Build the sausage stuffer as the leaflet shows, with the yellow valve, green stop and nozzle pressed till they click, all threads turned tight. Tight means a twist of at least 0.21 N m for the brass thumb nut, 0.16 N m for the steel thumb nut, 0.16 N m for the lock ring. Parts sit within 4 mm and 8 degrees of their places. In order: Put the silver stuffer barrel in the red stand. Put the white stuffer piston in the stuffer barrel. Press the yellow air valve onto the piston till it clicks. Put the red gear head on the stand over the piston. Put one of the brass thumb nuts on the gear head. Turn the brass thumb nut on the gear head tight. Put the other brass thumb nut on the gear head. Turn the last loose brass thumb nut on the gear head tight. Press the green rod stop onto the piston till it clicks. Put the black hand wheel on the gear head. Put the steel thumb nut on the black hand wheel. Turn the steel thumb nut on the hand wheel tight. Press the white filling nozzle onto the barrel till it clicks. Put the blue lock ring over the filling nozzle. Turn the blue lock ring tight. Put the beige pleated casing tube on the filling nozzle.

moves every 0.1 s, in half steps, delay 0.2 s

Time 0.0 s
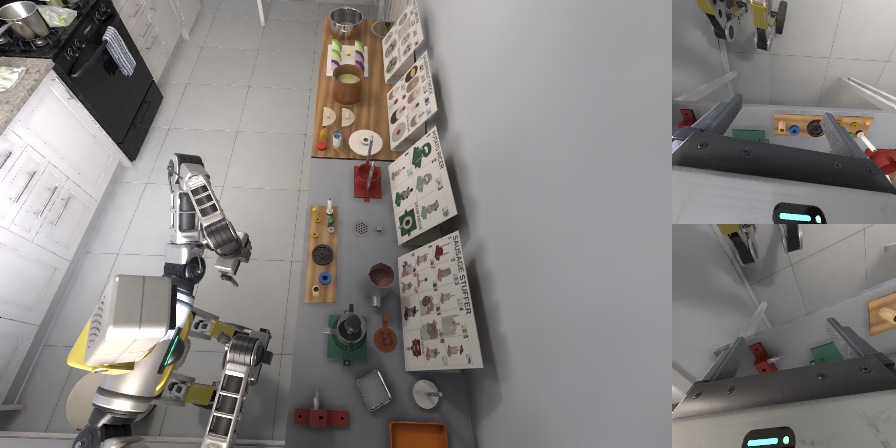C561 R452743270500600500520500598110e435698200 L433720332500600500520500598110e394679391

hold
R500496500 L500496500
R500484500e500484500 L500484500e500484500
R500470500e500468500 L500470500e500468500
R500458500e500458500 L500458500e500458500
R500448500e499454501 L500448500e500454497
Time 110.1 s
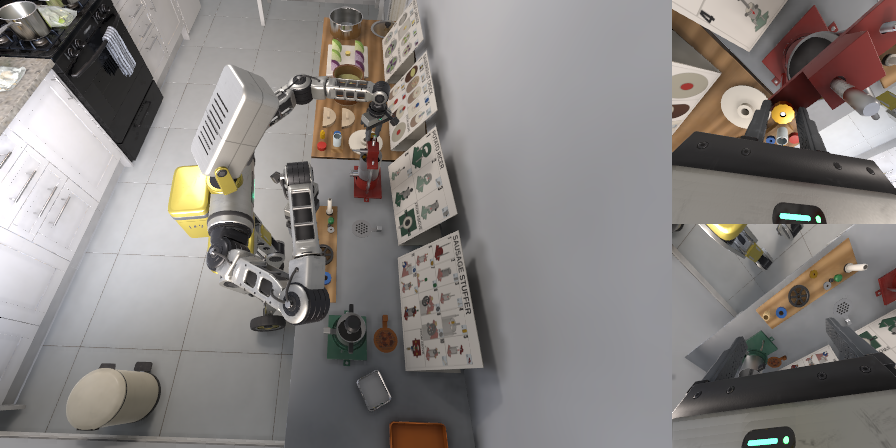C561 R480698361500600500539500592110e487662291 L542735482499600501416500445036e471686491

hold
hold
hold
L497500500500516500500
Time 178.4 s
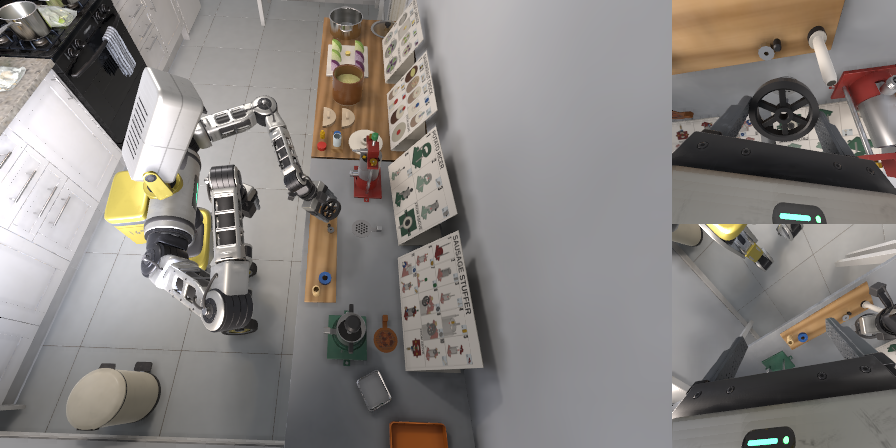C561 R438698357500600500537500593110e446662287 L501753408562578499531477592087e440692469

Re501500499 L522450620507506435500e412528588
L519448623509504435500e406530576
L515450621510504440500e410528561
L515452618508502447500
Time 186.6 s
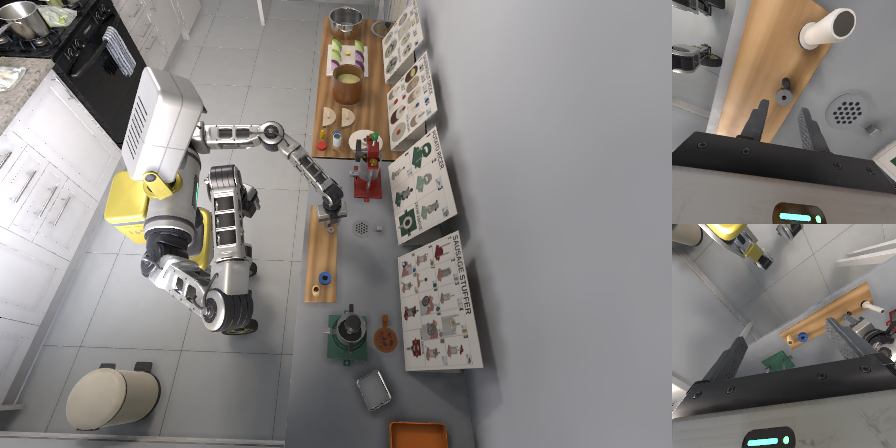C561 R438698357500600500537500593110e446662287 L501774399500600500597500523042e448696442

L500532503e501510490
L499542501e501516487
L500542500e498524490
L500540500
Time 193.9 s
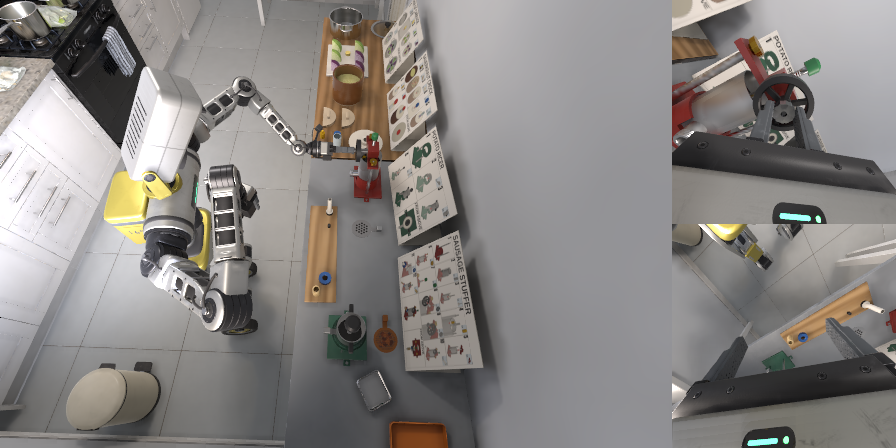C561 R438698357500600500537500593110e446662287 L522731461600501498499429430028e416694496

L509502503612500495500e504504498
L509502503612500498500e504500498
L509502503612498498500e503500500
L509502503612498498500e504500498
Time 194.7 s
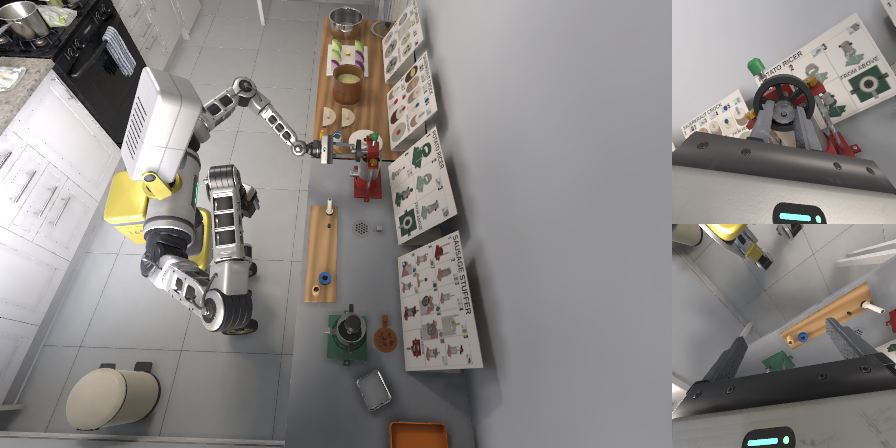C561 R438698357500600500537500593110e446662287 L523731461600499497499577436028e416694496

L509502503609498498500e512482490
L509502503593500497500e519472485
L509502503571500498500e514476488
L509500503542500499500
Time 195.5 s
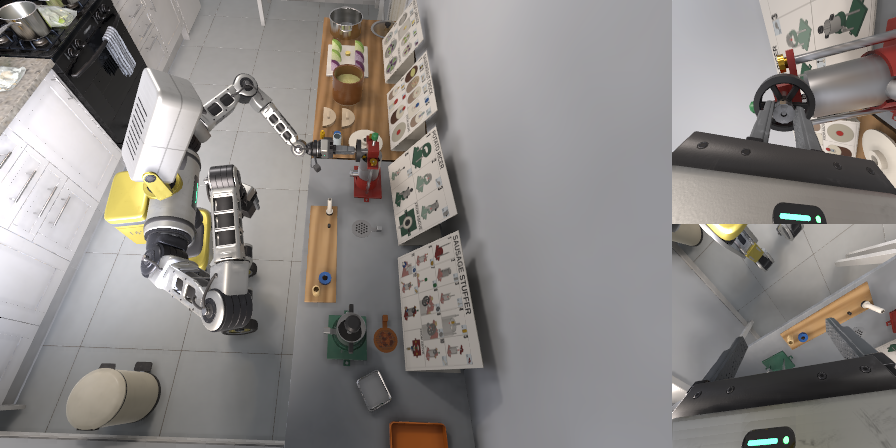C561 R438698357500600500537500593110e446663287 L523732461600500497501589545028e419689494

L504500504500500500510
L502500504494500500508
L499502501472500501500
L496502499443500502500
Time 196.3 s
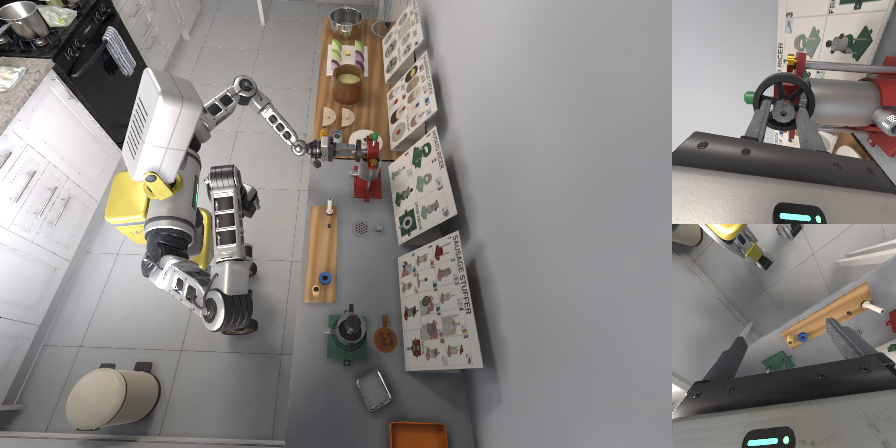C561 R438698357500600500537500593110e446663287 L523732461600500497500600507036e416693496

L500500500387500501500
L499502501387500503500
L500500500387500503500e489526503
L500500500385500502500
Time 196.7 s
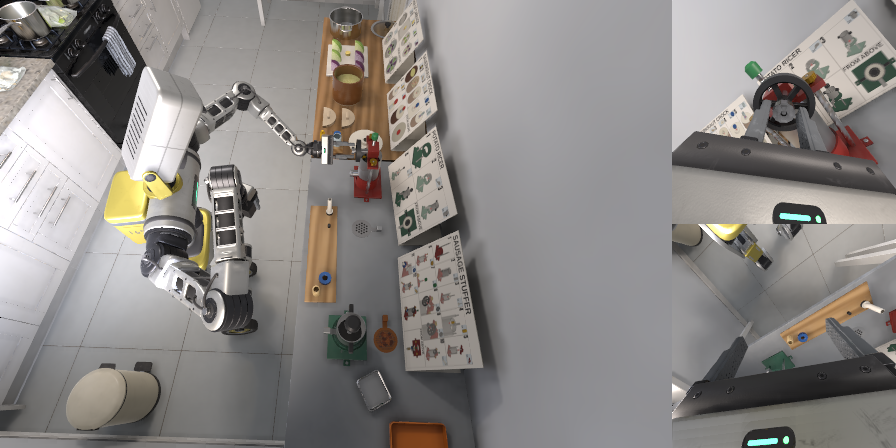C561 R438698357500600500537500593110e446662287 L523732461600500498499563422036e412703498

L500500500387500501500
L499500501388500502500
L500498500387500503500e489526500
L500500500385500502500
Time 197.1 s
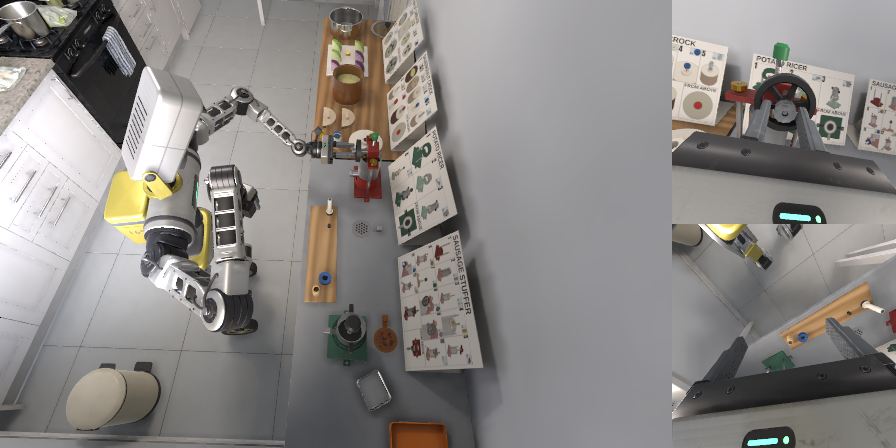C561 R438698357500600500537500593110e446662287 L523732461600500498498493400036e410708498

L500500500387500501500
L500500500388500502500e490530496
L500500500387500503500
L500500497385500502500
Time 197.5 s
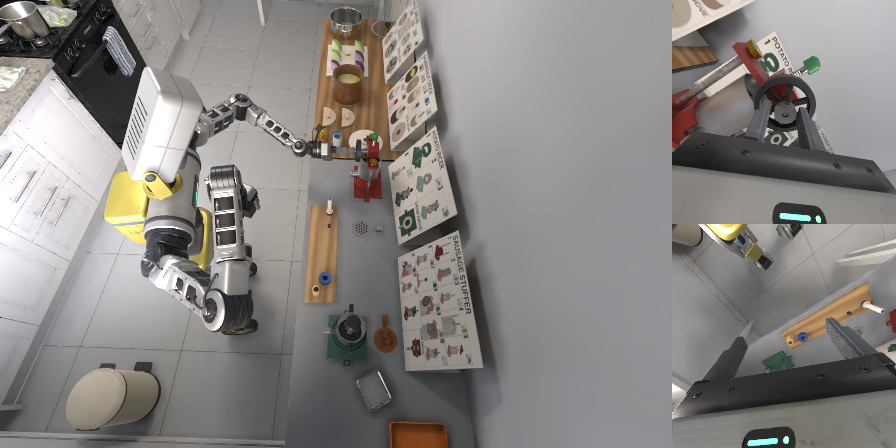C561 R438698357500600500537500593110e446662287 L523732461600500498499420440036e407714498

L500500500387500501500e486536492
L500500500388500502500
L500500500387500503500
L500500500387500503500
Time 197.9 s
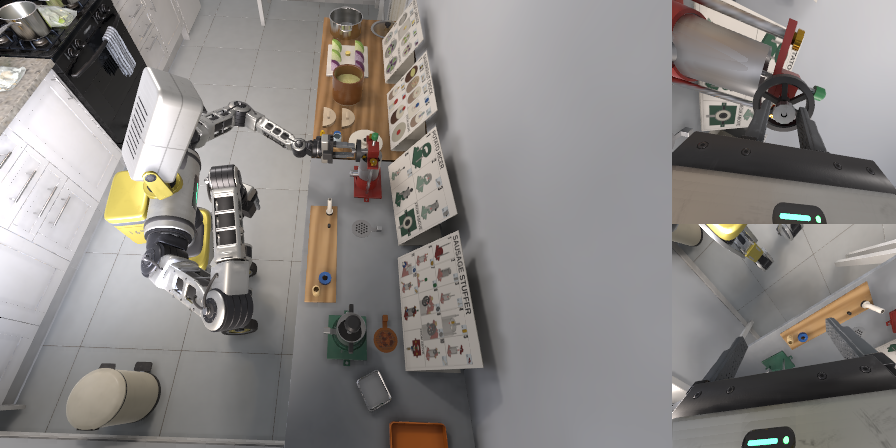C561 R438698357500600500537500593110e446662287 L523732461600500498501402522036e405722496

L500500500388500502500e488544481
L500500500391500502500
L500500500405500501500
L500500500428500501500
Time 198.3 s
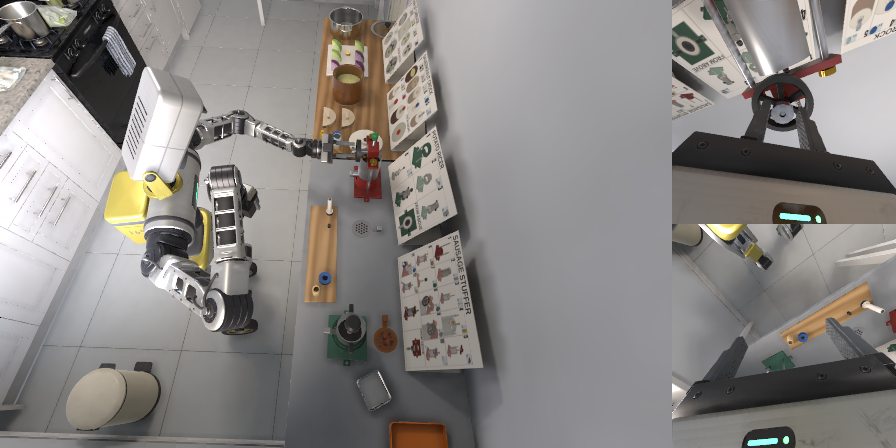C561 R438698357500600500537500593110e446662287 L523732461600501497503453588036e402731493

L500500500460500501500
hold
L500500500499500499500
hold
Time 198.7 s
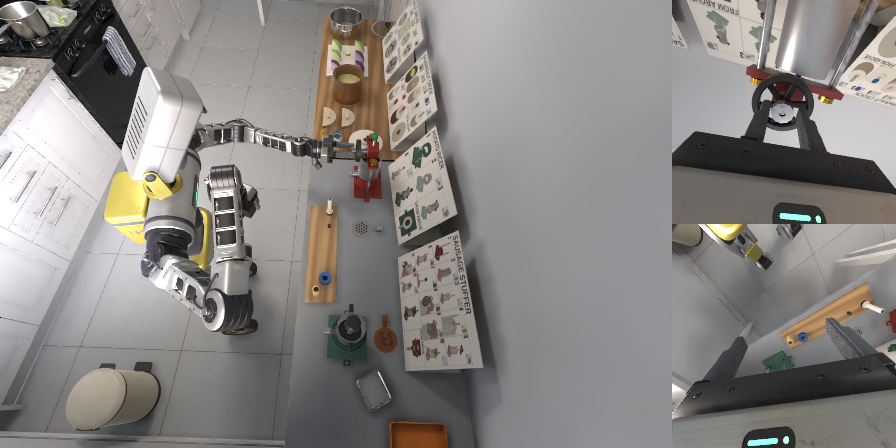C561 R438698357500600500537500593110e446662287 L523732461600501497503505600036e401738489

hold
L500500500501500501464
hold
hold
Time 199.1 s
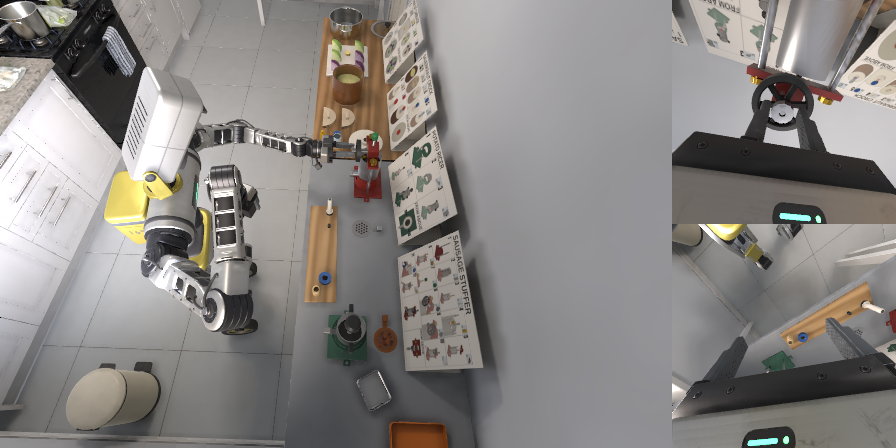C561 R438698357500600500537500593110e446662287 L523732461600500497503506600036e401738488

hold
L500500503506498500500
L500500503530498498500e503484511
L500500503557500498500
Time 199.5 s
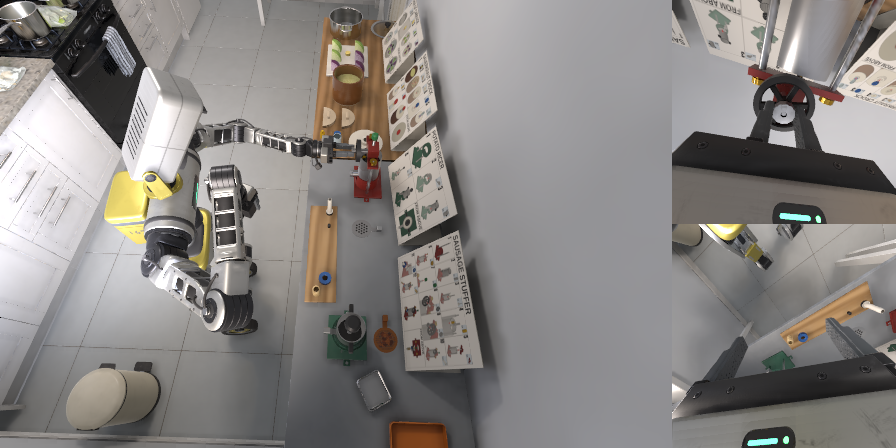C561 R438698357500600500537500593110e446662287 L523732461600501497503506600028e401738488

L500500503585500497500
L500500503605498497500
L500500503613498497500
L500500503613500497500
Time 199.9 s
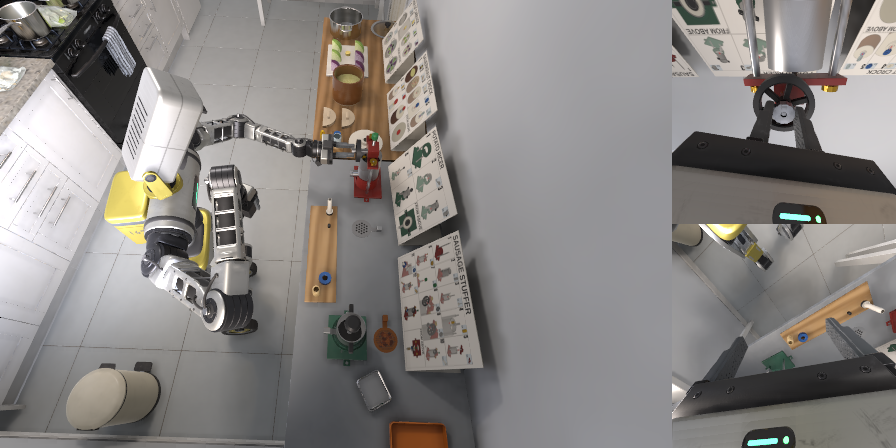C561 R438698357500600500537500593110e446662287 L523732461600500497503467594028e402732492

L501500501613500497500
L501500501613498497500e513458512
L501500501613498497500
L501500501613500497500
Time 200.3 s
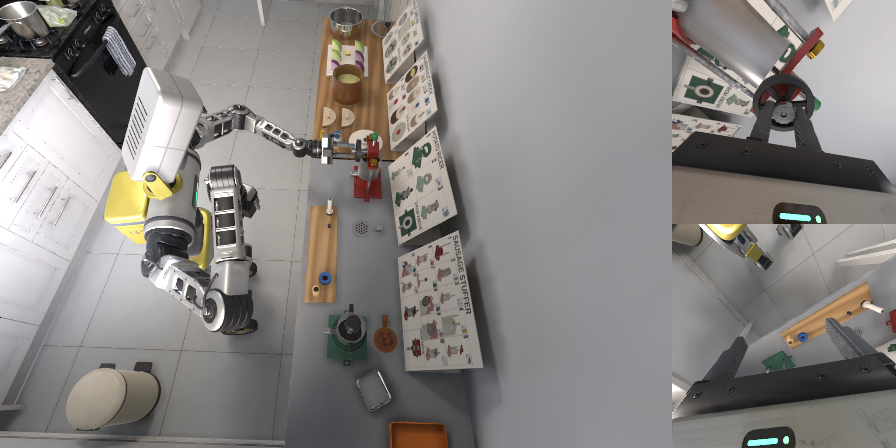C561 R438698357500600500537500593110e446662287 L523732461600501497502407537028e404723496

L501502501613500497500
L501502501613500497500e516464504
L501502501613500497500
L501502501613500497500
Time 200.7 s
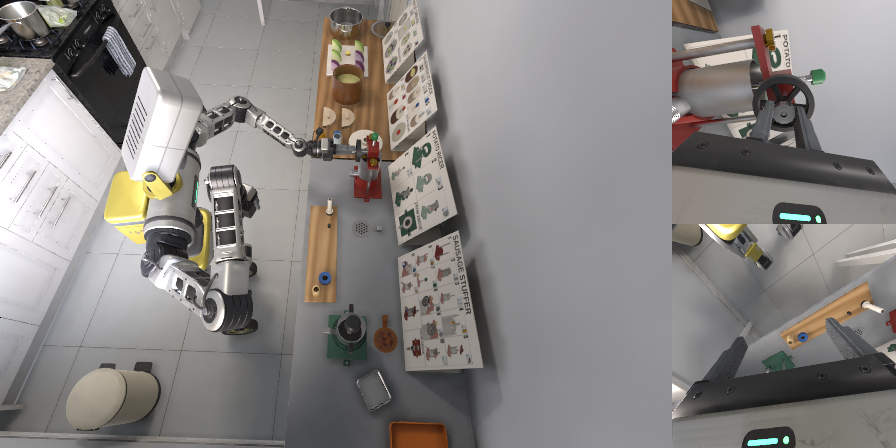C561 R438698357500600500537500593110e446662287 L523731461600500498500411453028e407715498

L501502501612500498500
L501504501612500498500
L500504503613500497500e517468497
L500504503615500498500
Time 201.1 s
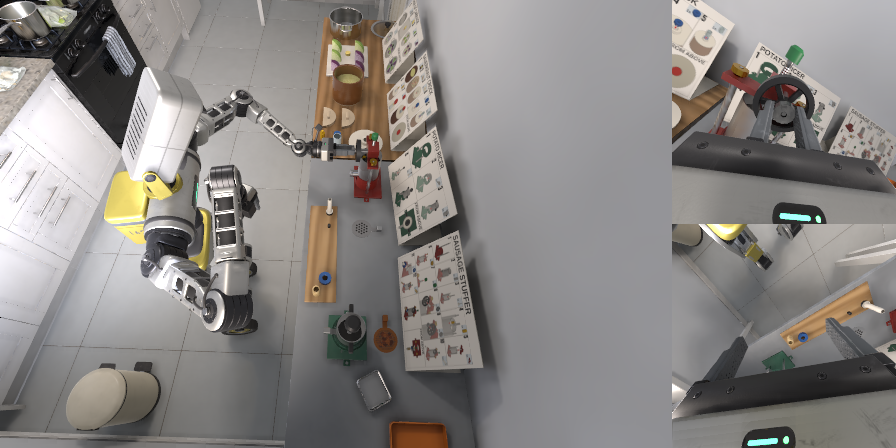C561 R438698357500600500537500593110e446662287 L523731461600500498498477403028e410708498

L500504503613500499500
L502504504612498498500
L502502504612498498500e514466494
L502502504615498498500
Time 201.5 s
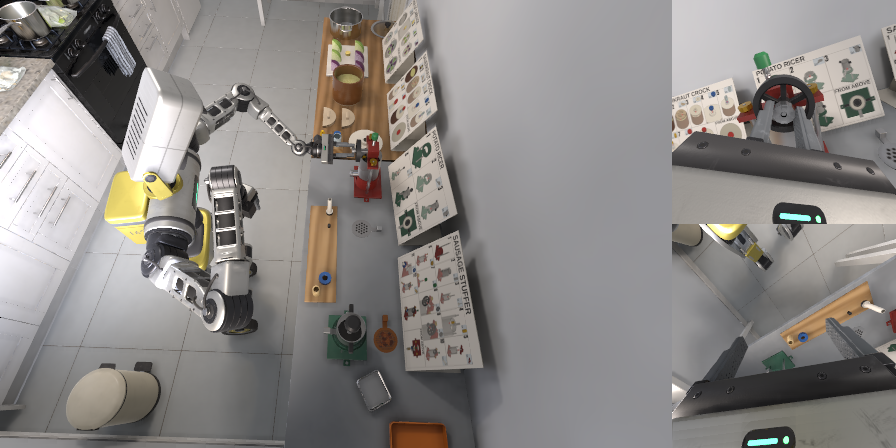C561 R438698357500600500537500593110e446662287 L523731461600499497498559419028e413701498

L502502504615498498500
L502502504609498498500e508480494
L502502504593498497500
L502502504572500496500
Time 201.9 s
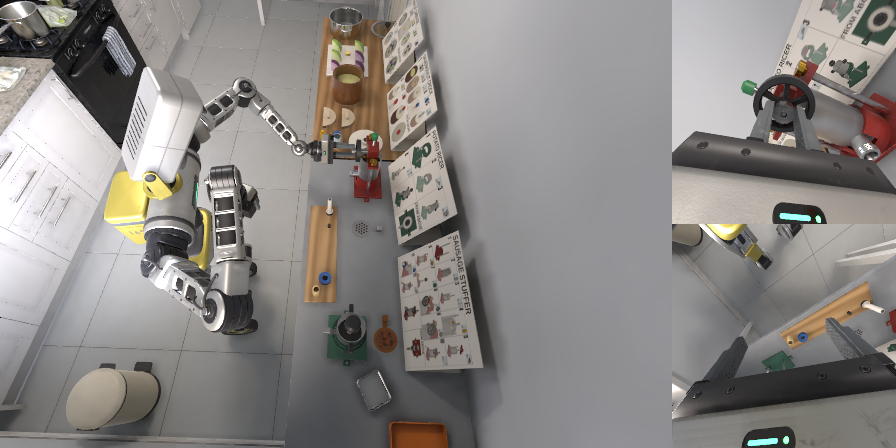C561 R438698357500600500537500593110e446662287 L523731461600500497500600492028e416694496

L502500504540500499500
hold
L502500504501498499500
hold
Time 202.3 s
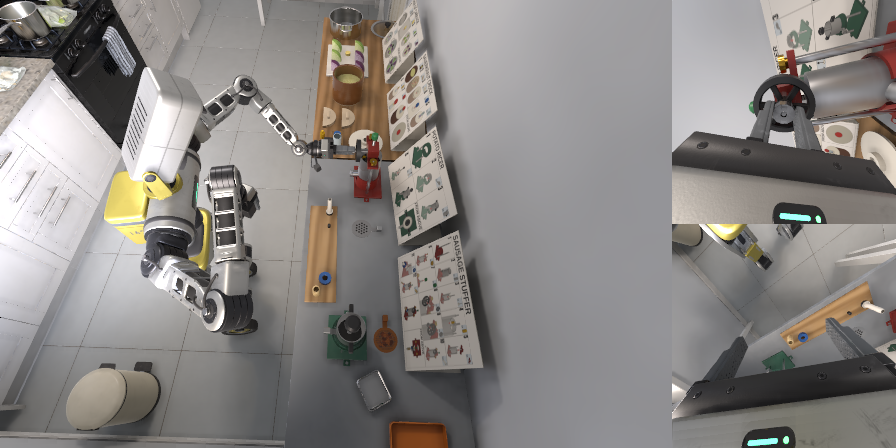C561 R438698357500600500537500593110e446662287 L523732461600500497501590545028e417691495

hold
L500500500500500500500
hold
hold
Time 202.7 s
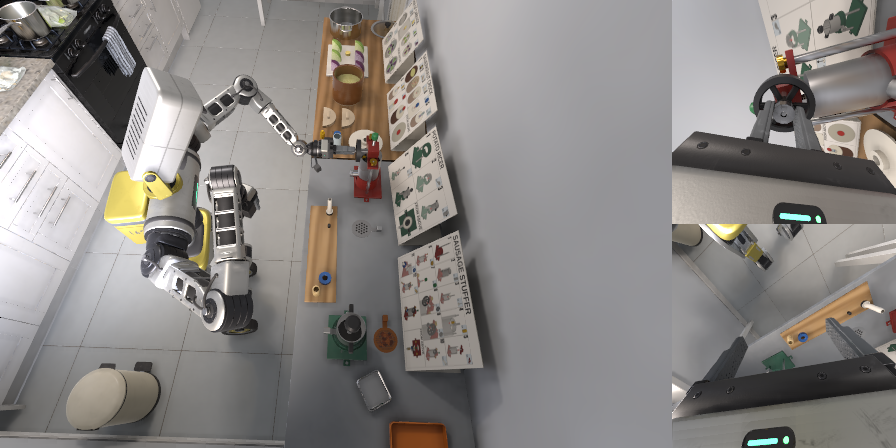C561 R438698357500600500537500593110e446662287 L523732461600500497502589546028e418691495

hold
L500500500500500500500
hold
hold
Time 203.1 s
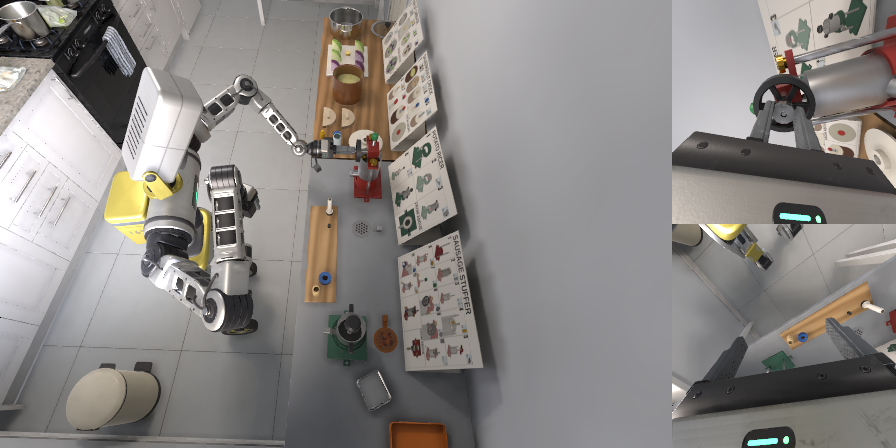C561 R438698357500600500537500593110e446662287 L523732461600500497501588547028e418691495

hold
L500500500497500500510
L500500500497500500508
hold
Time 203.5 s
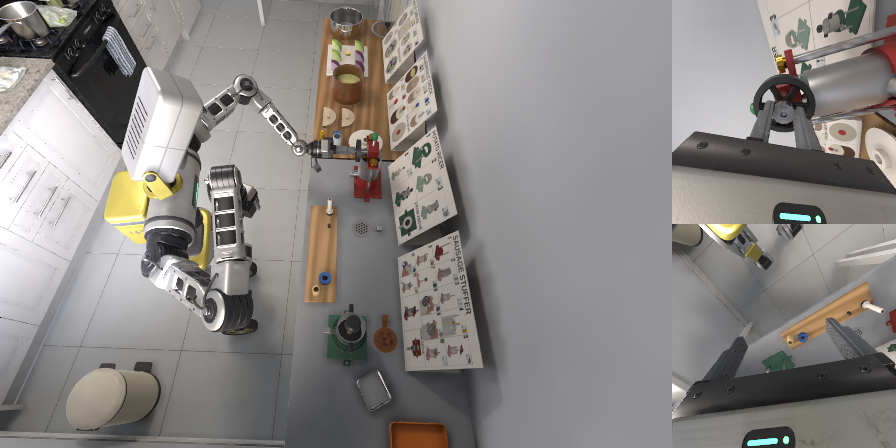C561 R438698357500600500537500593110e446662287 L523732461600500497501588548028e418691495

L500500497477500501500
L500502500450500500500
L500502503425500501500
L501500501404500503500
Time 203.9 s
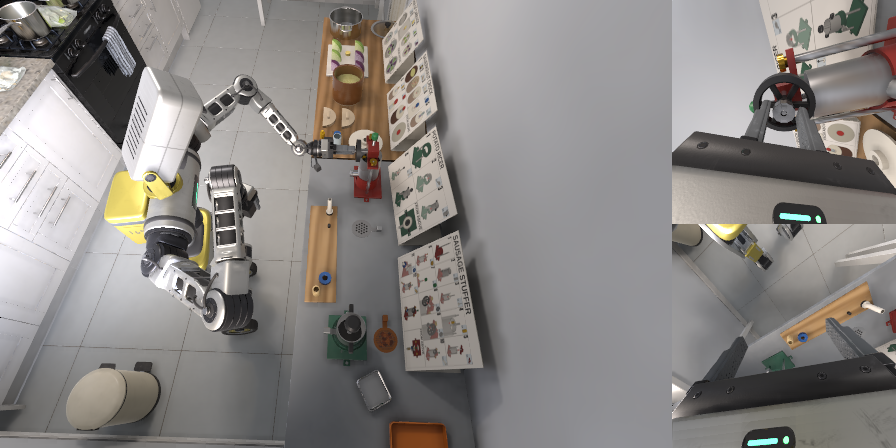C561 R438698357500600500537500593110e446662287 L523731461600500497501593536036e417693495

L501498499391500502500e489530506
L499500499388500502500
L500500500388500502500
L500502500388500502500
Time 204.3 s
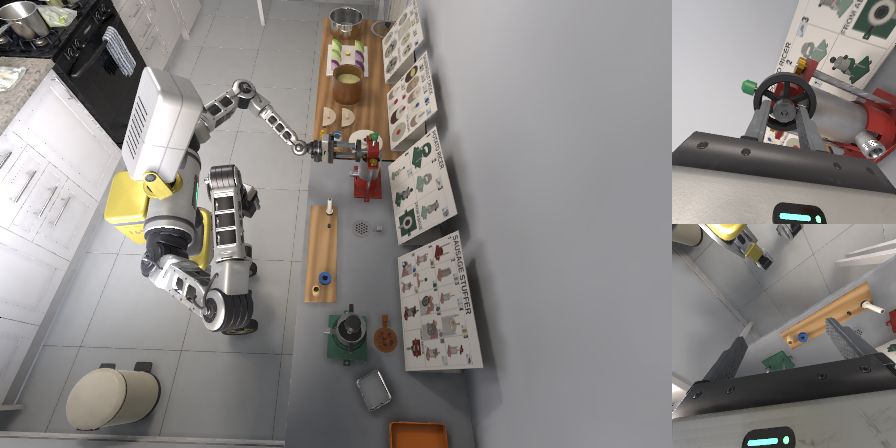C561 R438698357500600500537500593110e446662287 L523732461600500498500597475036e414698497

L500500500391500502500
L500500500391500502500e490524502
L500500500388500502500
L500500500388500502500
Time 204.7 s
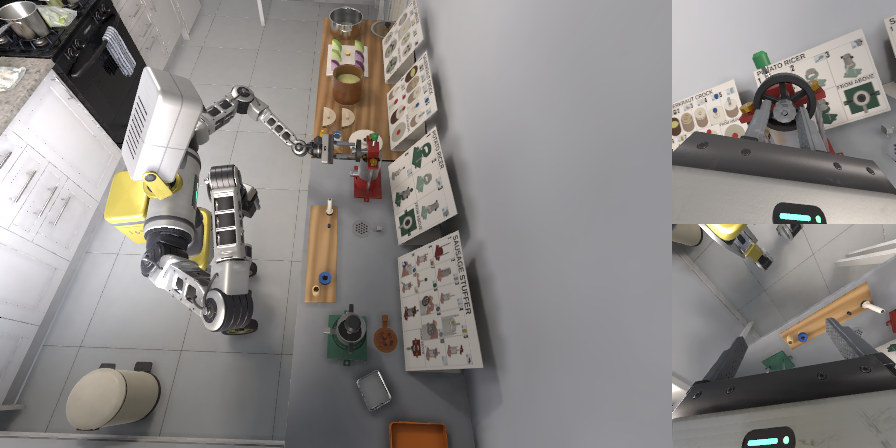C561 R438698357500600500537500593110e446662287 L523732461600500498499546411036e411705498

L499500501388500502500
L500500500388500502500e487528499
L500500500390500501500
L501500499390500501500
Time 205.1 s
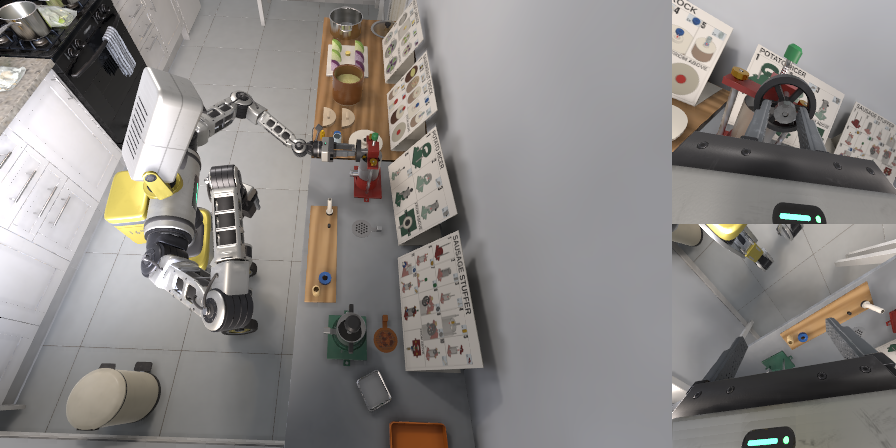C561 R438698357500600500537500593110e446662287 L523732461600500498499464407036e409712498

L500502500390500503500
L500500500390500503500e489530495
L499500499390500501500
L499500499390500501500
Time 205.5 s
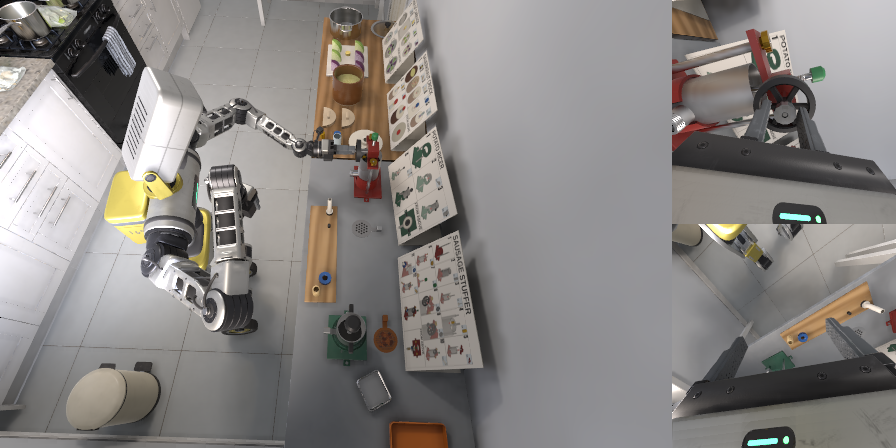C561 R438698357500600500537500593110e446662287 L523732461600501498500403475036e405720496

L500500500388500502500
L500498500390500503500e490536485
L500500500401500503500
L500500500419500501500
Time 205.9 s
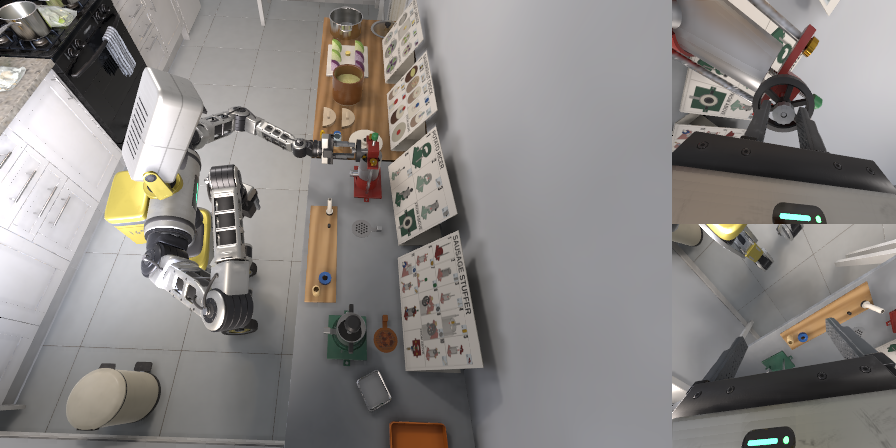C561 R438698357500600500537500593110e446662287 L523732461600501498502417556036e403729493

L501502501448500500500
hold
L500500500497500500500
hold
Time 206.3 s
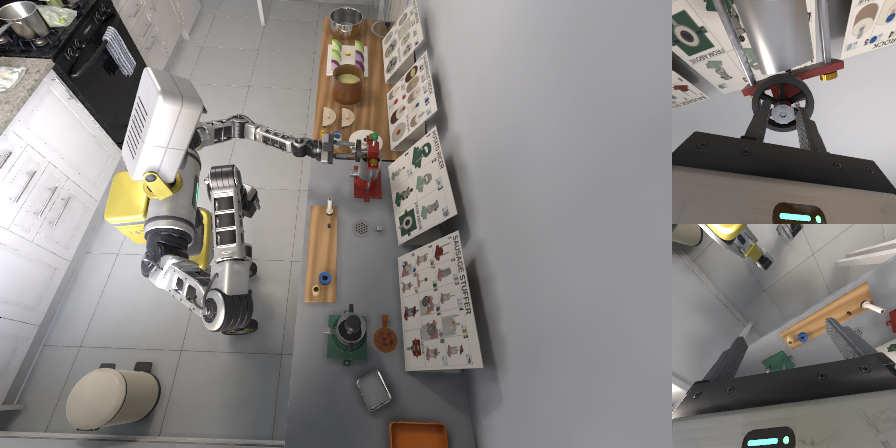C561 R438698357500600500537500593110e446662287 L523732461600501498502454589036e402734491

L500498500500500500464
hold
L500500500
hold
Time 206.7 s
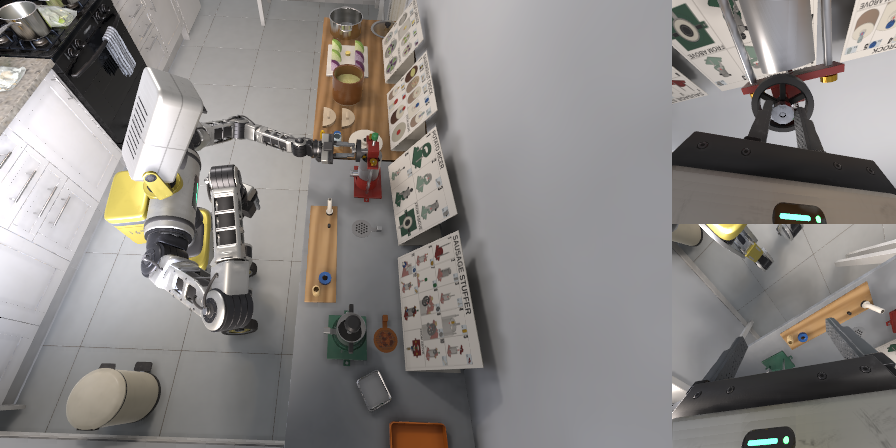C561 R438698357500600500537500593110e446662287 L523732461600501497503455589028e402734491

hold
L500498503518500498500
L500498503545500499500e505476513
L500498503574500498500
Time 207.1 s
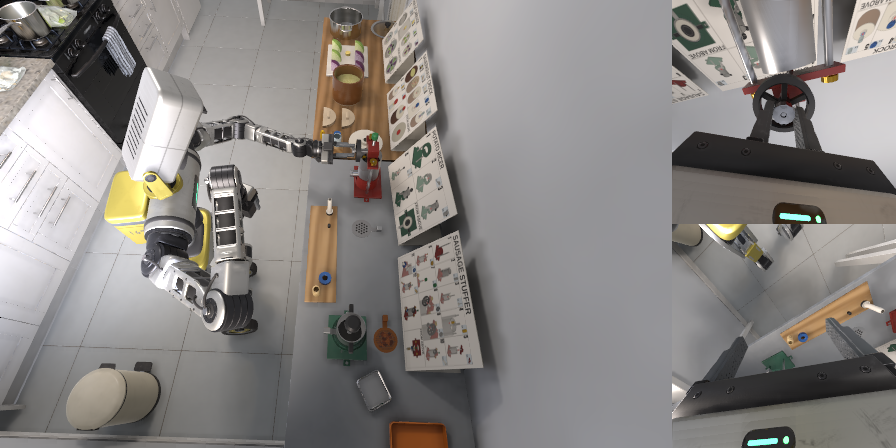C561 R438698357500600500537500593110e446662287 L523732461600501497503454589028e402734491

L501500501596500497500
L500500500610500497500
L500500500613500497500e513454518
L500500500610500497500
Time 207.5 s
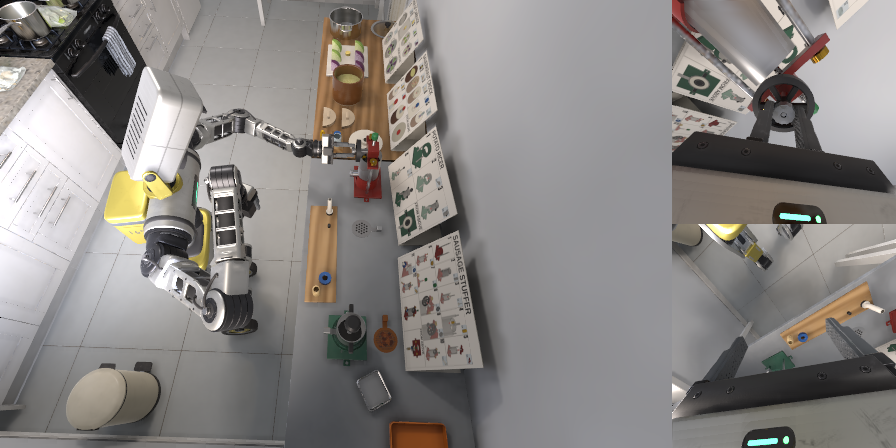C561 R438698357500600500537500593110e446662287 L523732461600501497502412547028e403728494

L500500500610500497500
L500502500610500497500
L500502500610500497500
L500502500610500497500e513466504
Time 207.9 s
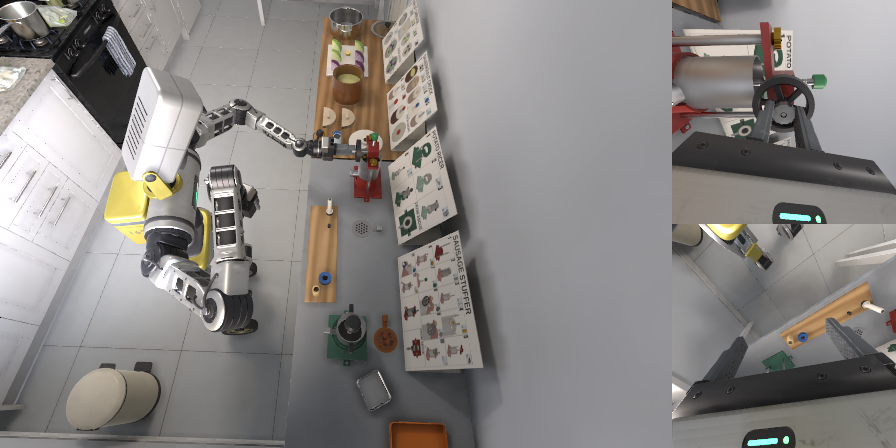C561 R438698357500600500537500593110e446662287 L523731461600501498500410456028e407717497

L500502500612500498500
L501504501612500498500
L501504501612502498500
L500504503612500498500
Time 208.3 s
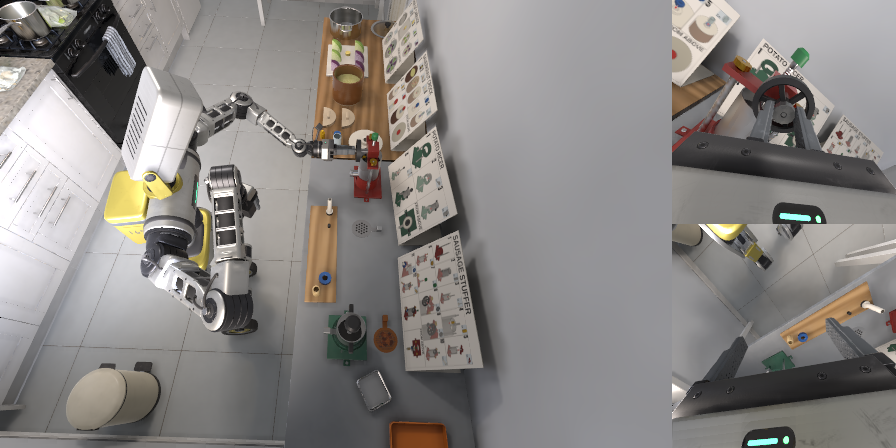C561 R438698357500600500537500593110e446662287 L523731461600500499499463407028e409712498

L500504503612500498500e516466498
L500504503610500499500
L500504503609500498500
L502504504609500498500
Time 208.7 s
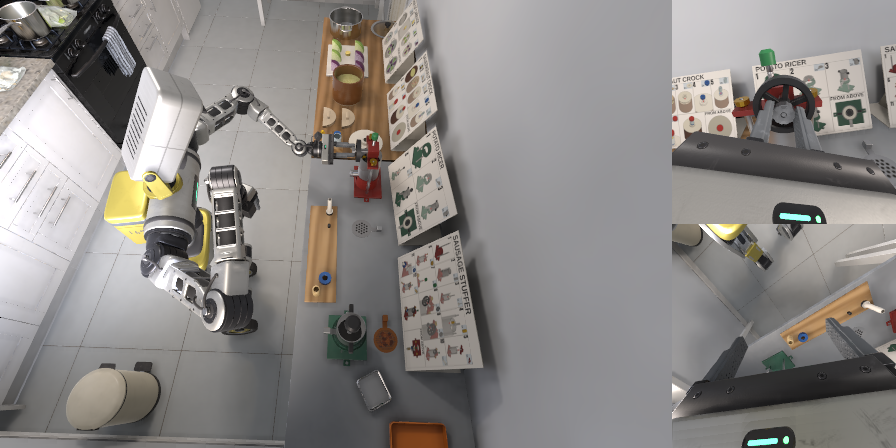C561 R438698357500600500537500593110e446662287 L523731461600499498499555416028e412703498

L502504504612500498500
L502502504612498498500e514462494
L500502506610498497500
L500502506599498497500
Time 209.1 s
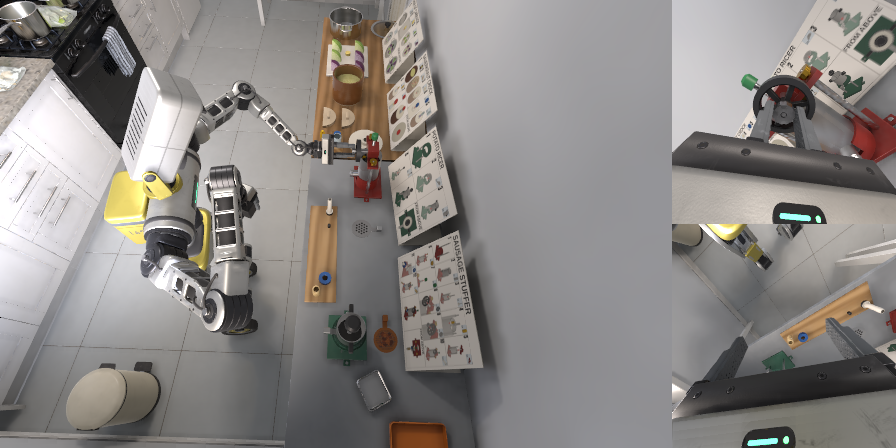C561 R438698357500600500537500593110e446662287 L523731461600499497500597474028e414699497

L500502506581498499500
L500500506551498498500
L500500506521498498500
hold
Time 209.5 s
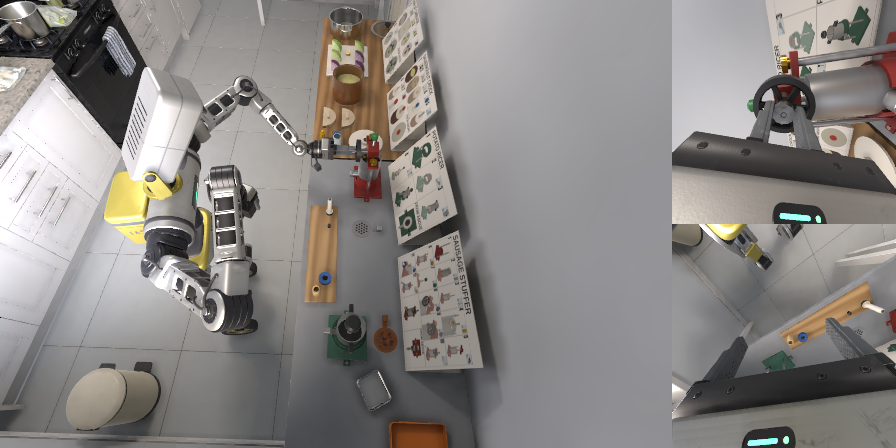C561 R438698357500600500537500593110e446662287 L523732461600500497501591541028e417692495

hold
hold
hold
L500500500500500500500
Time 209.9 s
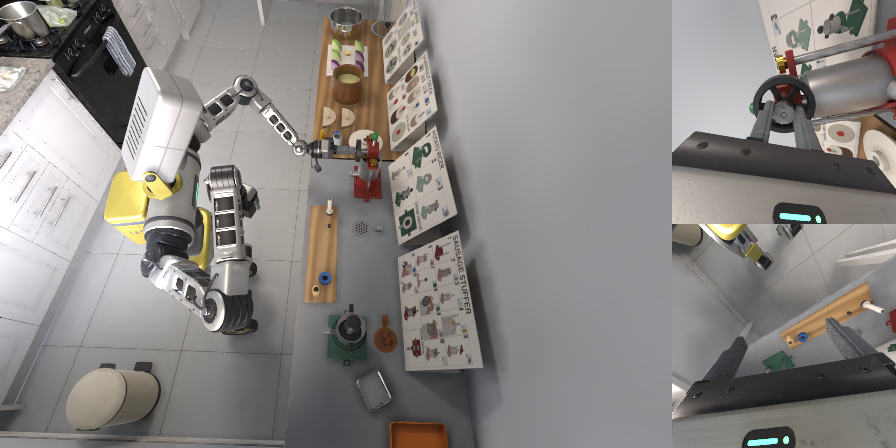C561 R438698357500600500537500593110e446662287 L523732461600500497501589546028e418692495

hold
hold
hold
L500500500500500500500
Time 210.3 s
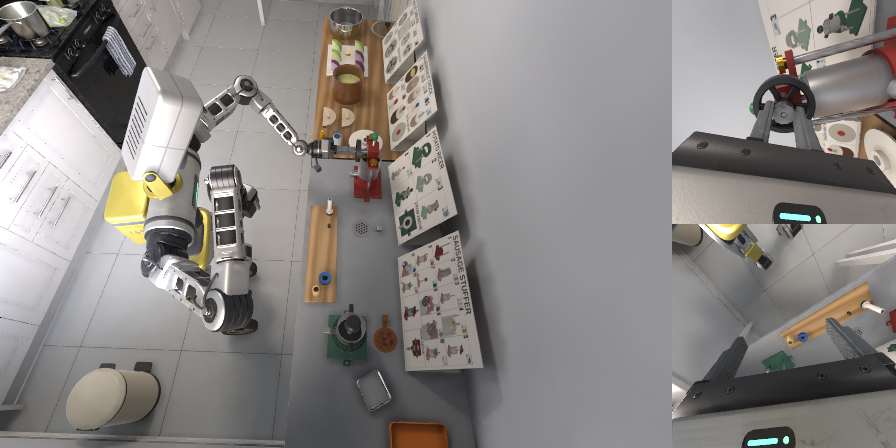C561 R438698357500600500537500593110e446662287 L523732461600500497501589546028e418691495

hold
hold
hold
L500500500500500500510
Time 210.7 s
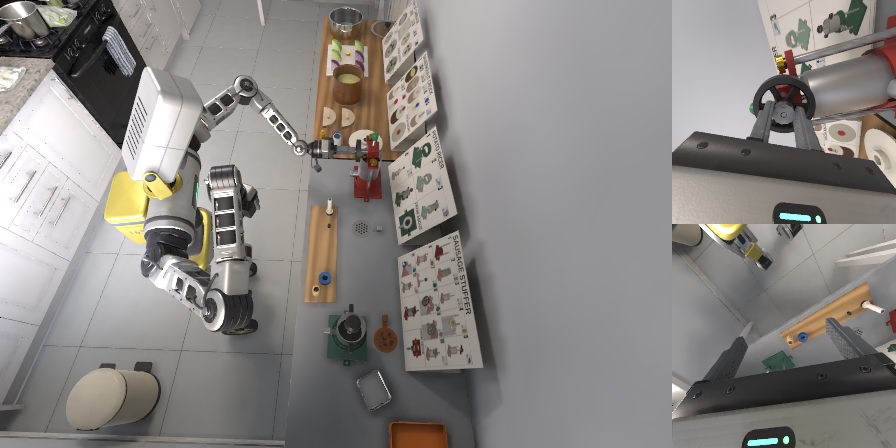C561 R438698357500600500537500593110e446662287 L523732461600500497501588547028e418691495

L500500500500500500508
L500500500494500500500
L500500503470500499500
L500500503445500500500
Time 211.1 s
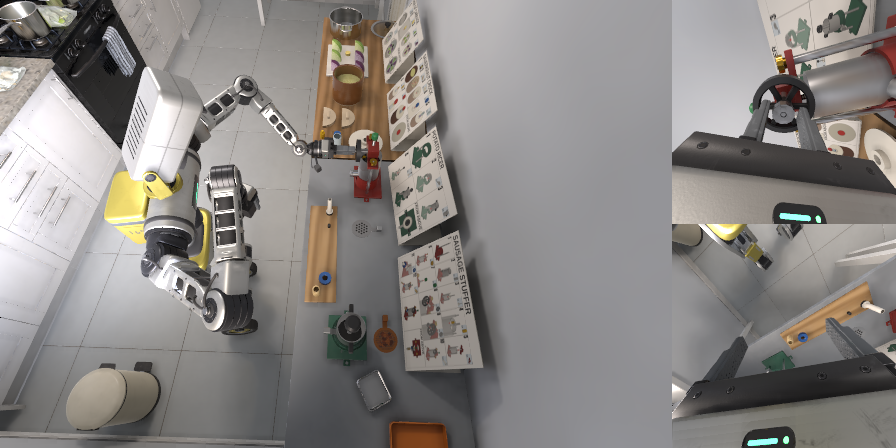C561 R438698357500600500537500593110e446662287 L523732461600500497501589546036e418691495

L500500503418500502500
L500500500400500502500
L500502500391500502500e489530506
L500500500388500502500
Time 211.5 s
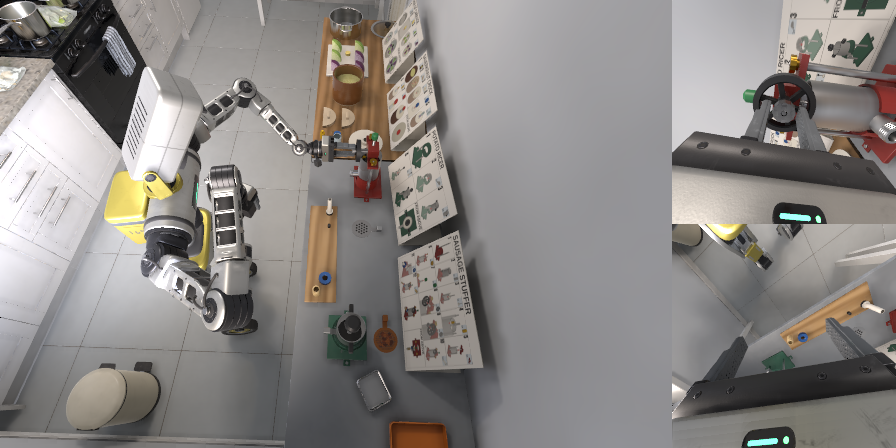C561 R438698357500600500537500593110e446662287 L523732461600500497500600500036e416695496

L500498500388500502500
L499500501390500503500
L500500500390500503500
L500500500388500502500e487526502
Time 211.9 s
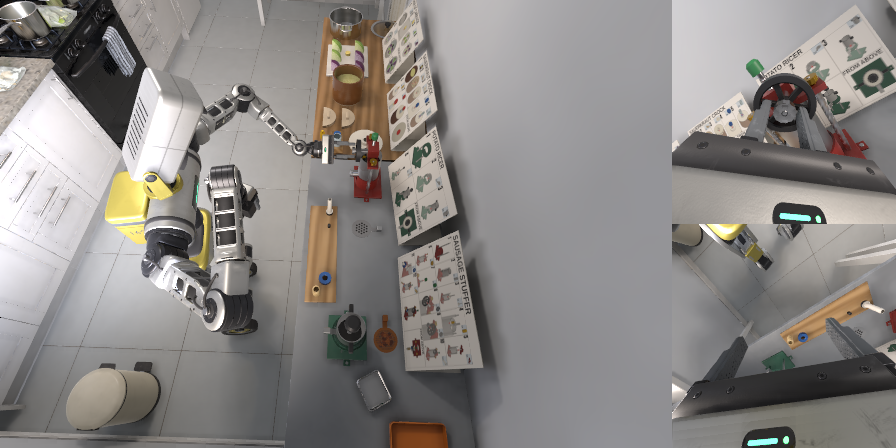C561 R438698357500600500537500593110e446662287 L523732461600500498499566425036e413702497

L500500500390500501500
L500500500390500501500
L500502500388500502500
L500500500388500502500e491526497
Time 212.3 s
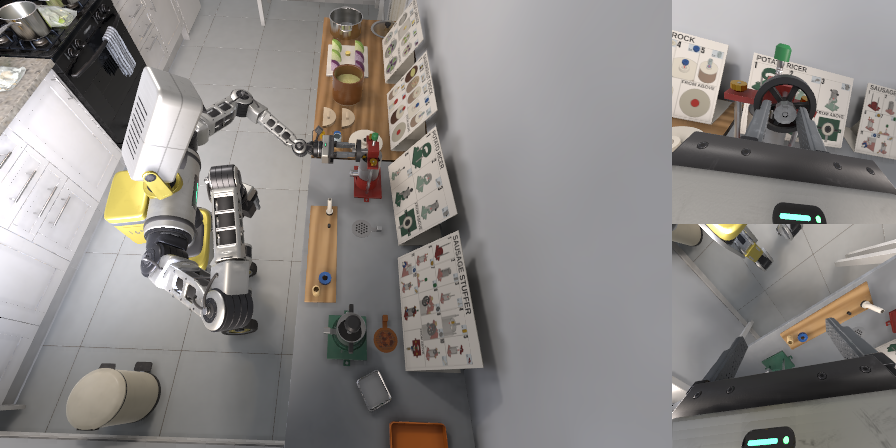C561 R438698357500600500537500593110e446662287 L523732461600500498498478402036e409711498

L500500500390500503500
L500498500390500503500
L499500499388500502500
L500500500390500501500
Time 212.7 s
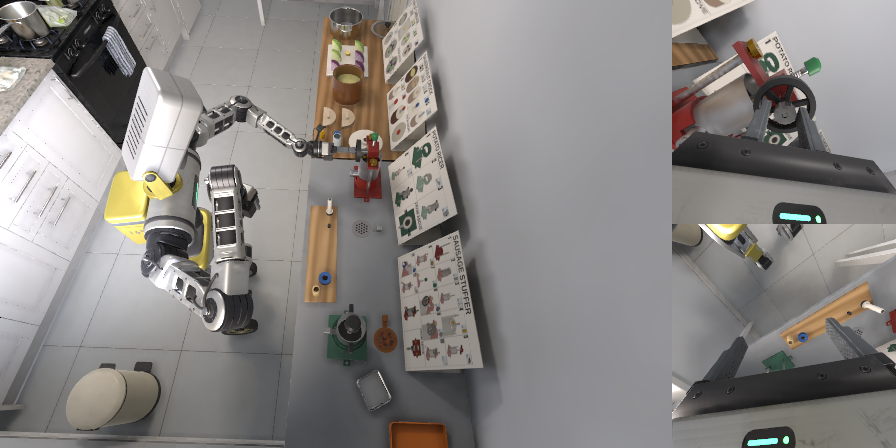C561 R438698357500600500537500593110e446662287 L523732461600501498500418442036e407715497

L500500500391500502500
L500502500390500503500e490536488
L500500500388500502500
L500500500391500502500
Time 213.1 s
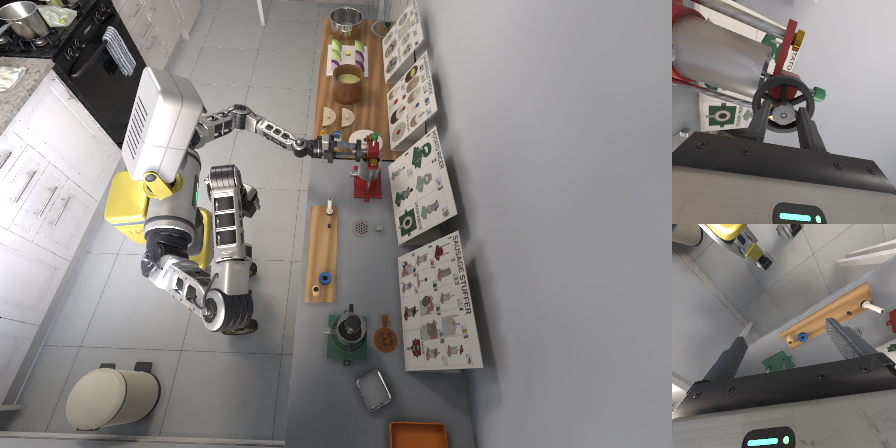C561 R438698357500600500537500593110e446662287 L523732461600501498501403522036e405724495

L500500500407500503500
L500500500428500501500
L500500500459500500500e497514492
L500500500486500500500
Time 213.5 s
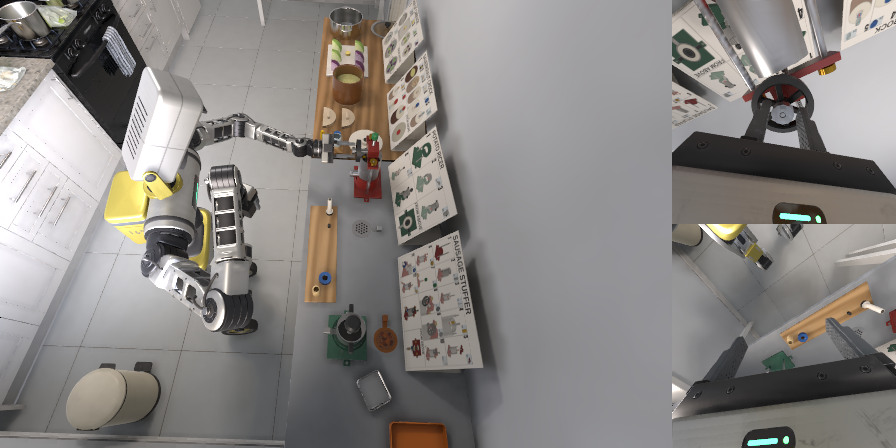C561 R438698357500600500537500593110e446662287 L523732461600501497503444583036e402733492

hold
hold
L500500500500500500464
hold
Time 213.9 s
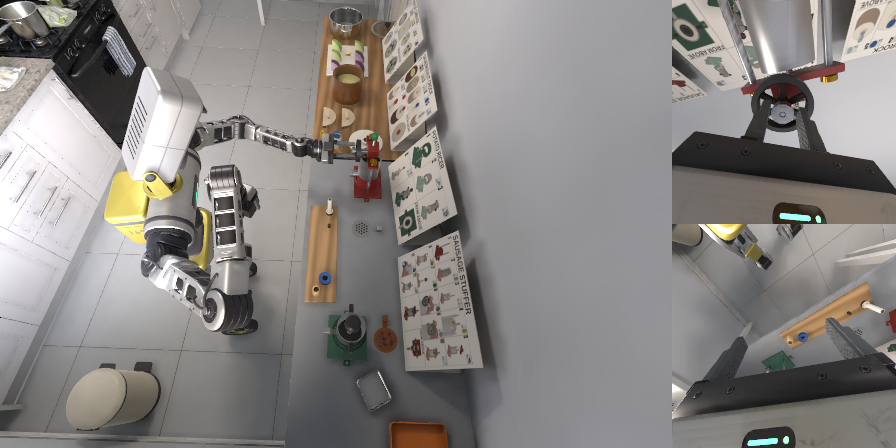C561 R438698357500600500537500593110e446662287 L523732461600501497503455589036e402734491

L500500503
hold
L500500503504498498500
L500500503527498498500
